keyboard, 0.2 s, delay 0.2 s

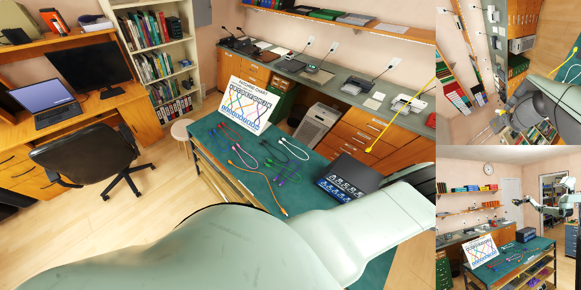R 700 159 458, -27 -40 87, 32 82 48, 0, tips 21 42 149, 22 68 150, 9 53 78, -13 51 70. Base. Head 15 52. Camera 1676, 0 79 62, 100 0 0

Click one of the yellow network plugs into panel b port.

> a1 w1 B 0 0 -1.7
